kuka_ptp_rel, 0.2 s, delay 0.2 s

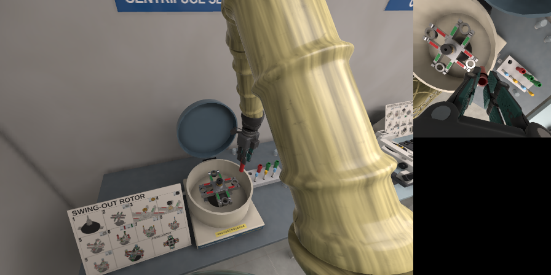R joints 141 -7 -22 120 -139 31 -70, 617 -358 294, 1 0 -100, 35 -94 0, 18. Torso joints 774. Base. Camera 133 -25 855, 75 -23 -62, -29 -96 0

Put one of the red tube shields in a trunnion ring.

PTP_REL {A1 -0.63, A2 0.41, A3 1.48, A4 0.58, A5 -0.63, A6 -1.94, A7 0.48}
GRIP(0.0)
